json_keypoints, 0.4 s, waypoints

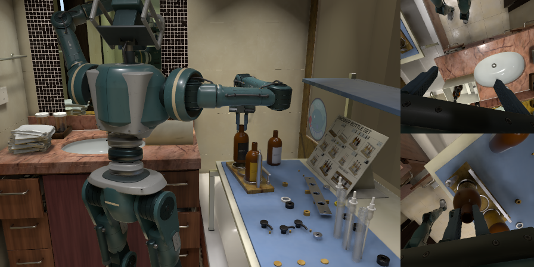R 438 -286 1069, 0 -1 -100, 16 -99 1, 22. L 347 231 1414, 0 0 -100, 0 100 0, 110. Base. Camera -946 -744 1462, 87 42 -28, 43 -90 0
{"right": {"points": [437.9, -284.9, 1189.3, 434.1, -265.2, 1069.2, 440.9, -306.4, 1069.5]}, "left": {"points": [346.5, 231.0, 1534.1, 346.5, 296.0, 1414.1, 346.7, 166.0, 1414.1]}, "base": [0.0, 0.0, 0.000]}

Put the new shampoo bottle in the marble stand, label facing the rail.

{"right": {"points": [438.5, -286.2, 1183.1, 435.3, -269.2, 1063.0, 441.0, -304.6, 1063.2]}, "left": {"points": [346.3, 230.8, 1534.2, 346.3, 295.8, 1414.2, 346.5, 165.8, 1414.2]}, "base": [-0.2, 0.1, 0.000]}
